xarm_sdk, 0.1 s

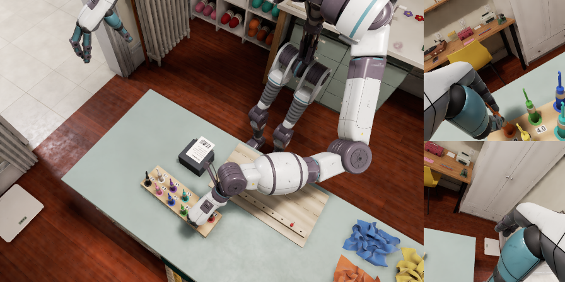R 750 -292 586, -1 0 -100, 98 -20 -1, 119, tips 21 -13 152, 30 130 154, 6 130 155. L 849 181 130, 8 -12 -99, -99 -12 -6, 0, tips 21 -45 153, 24 -72 155, 9 -56 78. Base. Camera 1027 415 1242, -35 -33 -87, -70 72 1
right.set_servo_cartesian([750.3, -291.8, 585.6, -179.7, -0.1, 78.4])
right.set_gripper_position(850)
right.move_thumb(21.4, -13.5, 151.9)
right.move_index(29.9, 129.6, 153.6)
right.move_middle(5.8, 130.3, 154.5)
left.set_servo_cartesian([848.9, 181.0, 129.6, -176.4, -7.4, -83.8])
left.set_gripper_position(0)
left.move_thumb(21.3, -44.8, 152.8)
left.move_index(24.1, -71.7, 154.7)
left.move_middle(8.5, -56.2, 78.4)
base.move(0.0, 0.0, 0.0)

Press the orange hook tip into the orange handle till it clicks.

right.set_servo_cartesian([749.9, -291.5, 586.0, -179.7, -0.1, 78.4])
right.move_thumb(21.3, -13.4, 152.0)
right.move_middle(5.7, 130.2, 154.5)
left.set_servo_cartesian([848.9, 181.6, 125.8, -176.4, -7.4, -83.8])
left.move_thumb(23.3, -63.3, 146.1)
left.move_index(27.0, -53.5, 147.8)
left.move_middle(8.5, -55.5, 78.9)
